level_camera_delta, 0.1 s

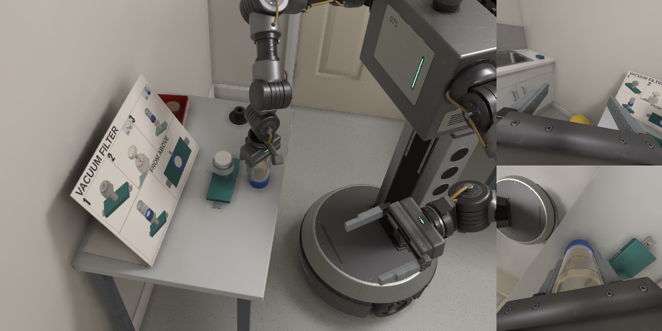R 50 1084 878, 0 100 1, -74 0 -68, 54. L 227 769 439, -92 18 -35, -34 7 94, 110. Base. Camera 1133, 1 77 64, 100 -2 0

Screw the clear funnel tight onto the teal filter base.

R500489501500497500489 B500500500
